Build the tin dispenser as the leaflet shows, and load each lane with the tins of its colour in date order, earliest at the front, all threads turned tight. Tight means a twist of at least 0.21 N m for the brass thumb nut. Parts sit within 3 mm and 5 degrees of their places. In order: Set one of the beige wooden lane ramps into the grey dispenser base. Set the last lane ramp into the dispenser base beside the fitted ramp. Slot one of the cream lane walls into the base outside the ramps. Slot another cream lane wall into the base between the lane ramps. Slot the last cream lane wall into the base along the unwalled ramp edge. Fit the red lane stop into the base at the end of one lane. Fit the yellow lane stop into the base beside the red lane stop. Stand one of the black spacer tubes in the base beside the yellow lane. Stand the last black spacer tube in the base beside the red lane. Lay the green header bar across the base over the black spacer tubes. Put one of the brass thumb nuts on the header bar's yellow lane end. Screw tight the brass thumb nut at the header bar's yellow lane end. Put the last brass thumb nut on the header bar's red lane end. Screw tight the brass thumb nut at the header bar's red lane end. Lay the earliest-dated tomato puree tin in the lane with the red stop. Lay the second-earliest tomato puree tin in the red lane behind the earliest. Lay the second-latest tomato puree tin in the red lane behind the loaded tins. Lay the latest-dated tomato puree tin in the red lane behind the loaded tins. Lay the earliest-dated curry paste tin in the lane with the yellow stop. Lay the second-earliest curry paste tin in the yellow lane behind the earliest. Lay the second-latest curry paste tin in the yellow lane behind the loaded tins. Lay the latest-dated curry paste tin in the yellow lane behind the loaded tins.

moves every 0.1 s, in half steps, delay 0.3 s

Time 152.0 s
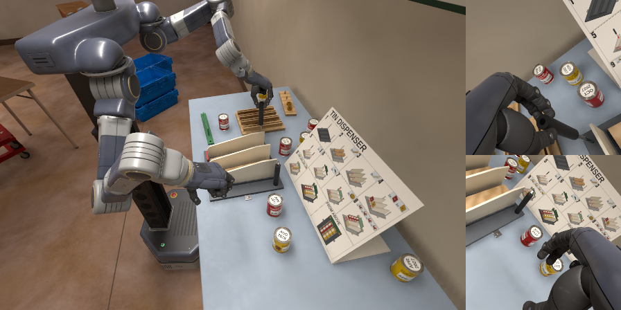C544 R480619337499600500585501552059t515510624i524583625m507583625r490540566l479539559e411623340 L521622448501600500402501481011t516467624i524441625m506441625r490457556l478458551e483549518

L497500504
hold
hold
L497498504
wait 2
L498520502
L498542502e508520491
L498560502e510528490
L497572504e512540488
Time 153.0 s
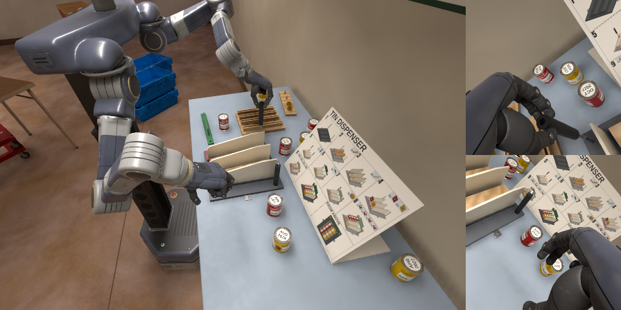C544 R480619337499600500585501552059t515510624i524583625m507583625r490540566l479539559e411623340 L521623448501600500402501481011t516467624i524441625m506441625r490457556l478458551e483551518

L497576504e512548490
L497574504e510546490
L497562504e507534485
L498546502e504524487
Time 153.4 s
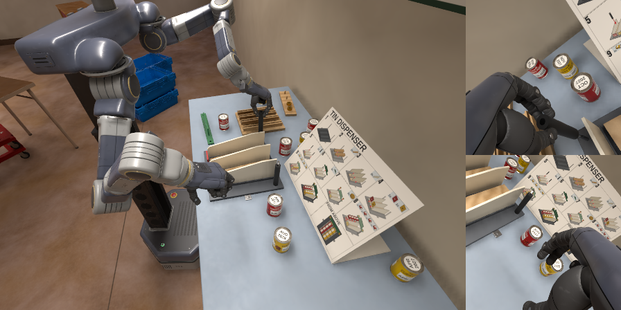C544 R480619337499600500585501552059t515510624i524583625m507583625r490540566l479539559e411622340 L520638448501600500402501481011t516467624i524441625m506441625r490457556l478458551e485559516

L498532502502502500500e503524492
L498522502e503520496
L497514504e501508496
Le501504496
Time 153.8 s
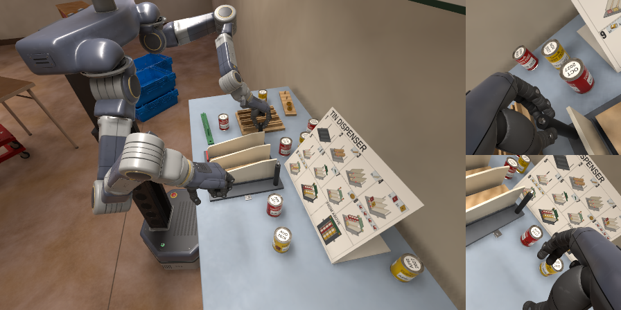C544 R480619337499600500585501552059t515510624i524583625m507583625r490540566l479539559e411623339 L521650448501600500402501481011t516467624i524441625m506441625r490457556l478458551e486565513

hold
hold
hold
Re502498498 Le497538516
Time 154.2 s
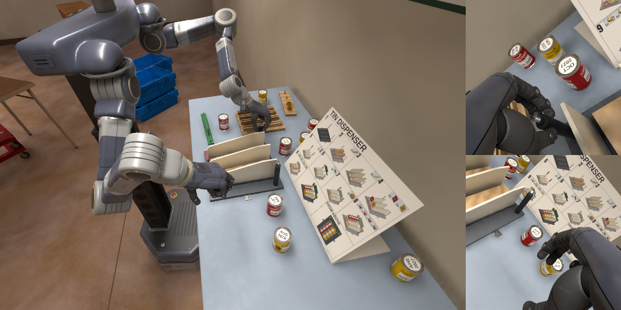C544 R479619337499600500585501552059t515510624i524583625m507583625r490540566l479539559e411622340 L521653448501600501402501482011t516467624i524441625m506441625r490457556l478458551e487566513

Le492572533
Le487586530
L498500502i498509497m499507498e482588523
Le477590516
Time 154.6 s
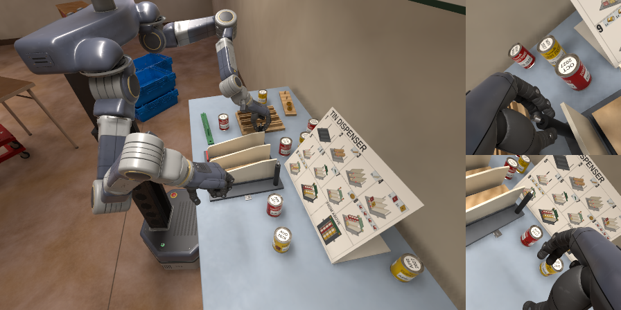C544 R479619337499600500585501552059t515510624i524583625m507583625r490540566l479539559e411623340 L521653448501600501402501482011t516467624i524441625m506441625r490457556l478458551e486574517

Le474586512
Le469586505
Le464586498
Le461582491
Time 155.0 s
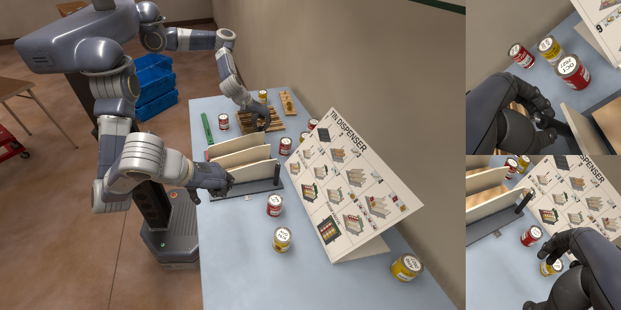C544 R480619337499600500585501552059t515510624i524583625m507583625r490540566l479539559e411623340 L520653448501600500402501482010t516466624i524441625m506441625r490457556l478458551e481593521

Le460576487
Le457572480
Le456568474
L499500504500498498500e454564470
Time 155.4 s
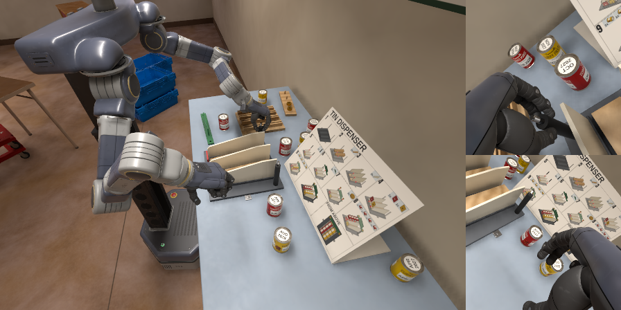C544 R480619337499600500585501552059t515510624i524583625m507583625r490540566l479539559e411622340 L520653448501600500402501482010t516466624i524441625m505441626r490457556l478458551e473610519

Lt501492498i499505499m500503499e464546476
L497502504500500500500t500499500i500500501m500501500
Lt500502500i500498500m500498500
Lt500503500i500497500m500497500
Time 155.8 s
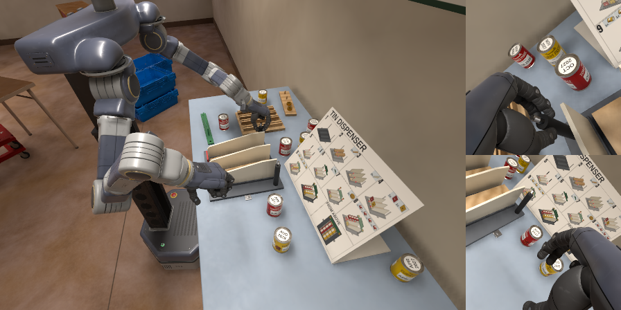C544 R480619337499600500585501552059t515510624i524583625m507583625r490540566l479539559e411622340 L521653448501600500402501481010t516466624i524441625m505441626r490457556l478458551e464623513

Lt500504500i500496499m500496500
Lt500507500i500492500m500491500r500501502l500501501
Lt500508500i500490500m500490500r500500504l501502505
Li499493500m501493500r500501504l500501503
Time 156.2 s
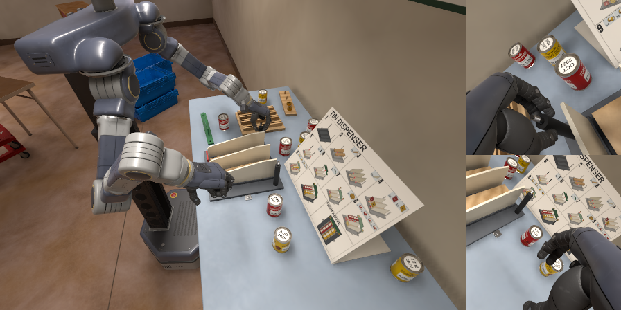C544 R480619337499600500585501552059t515510624i524583625m507583625r490540566l479539559e411622340 L520653448501600500402501481016t515469625i524439626m505438626r490457556l478458551e463624513

Lr500503504l501502506
Lr500503504
Lr500500503
Lr500499503l500500502
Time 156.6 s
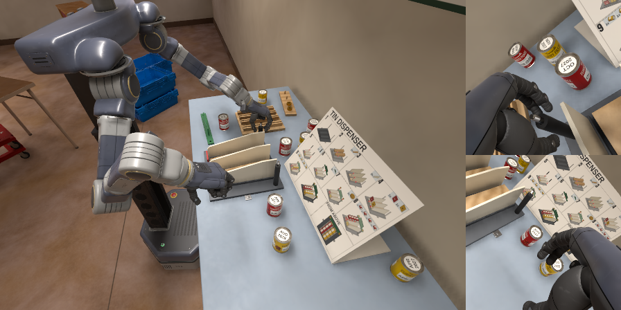C544 R480619337499600500585501552059t515510624i524583625m507583625r490540566l479539559e411622340 L520653448501600500402501481033t515477625i524429626m506429626r490458560l478459554e463624513

Lr500500502
Lr500500502
L498484502l501500501
L498462502r500500501
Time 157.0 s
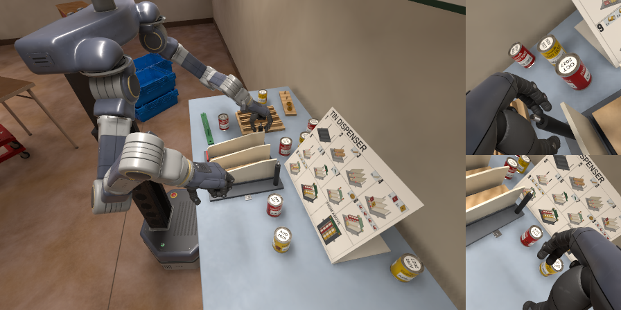C544 R480619337499600500585501552059t515510624i524583625m507583625r490540566l479539559e411622340 L521653448501600500402501481034t515478625i523429625m506429626r490459564l478461559e463624513

L490452521500504500500
L477454553500510500500
L466462579500512500500
L460472595500516500500e447516574
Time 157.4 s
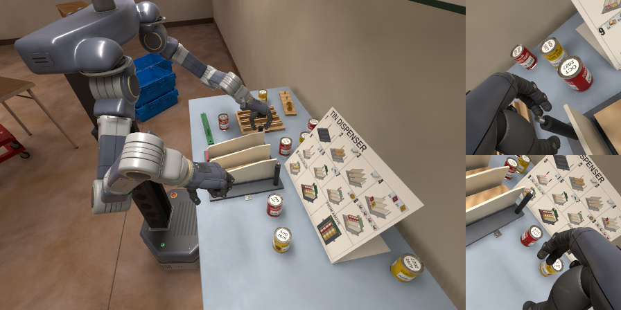C544 R480619337499600500585501552059t515510624i524583625m507583625r490540566l479539559e411622340 L520648449501600500402501482034t515478625i523429625m506429626r490459566l479461560e465622514

L459476598500518500500e434514576
L459478597500518502500e426514566
L459478597500518502500e421512560
L459478597502518500500e418510553
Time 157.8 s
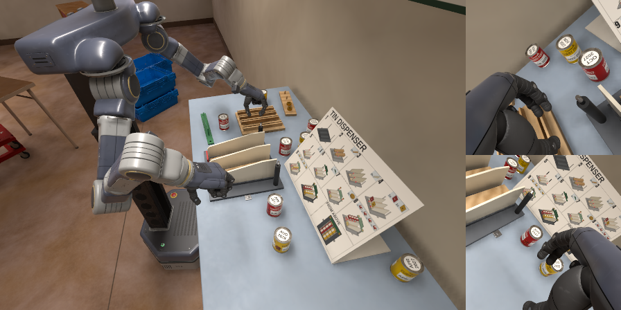C544 R480619337499600500585501552059t515510624i524583625m507583625r490540566l479539559e411622340 L513640466501600500400501492034t515478625i523429625m506429626r490460566l479461560e453626529

L459478597502516500500e415506544
L459478598500516502500e414502538
L458478600500518502500e415500532
L458478600500518500500e421496525
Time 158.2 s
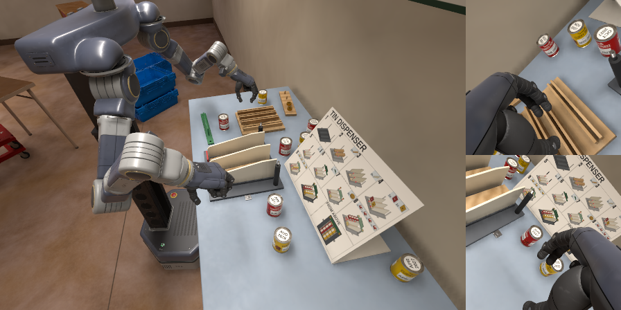C544 R480619337499600500585501552059t515510624i524583625m507583625r490540566l479539559e411622340 L504635487501600500400501507034t515478625i523429625m506429626r490460566l479461560e434628541

L459478598502518500500e428492520
L459478597502518502500e436488517
L459478597500518502500e442484517
L457478596500518500500e456488509
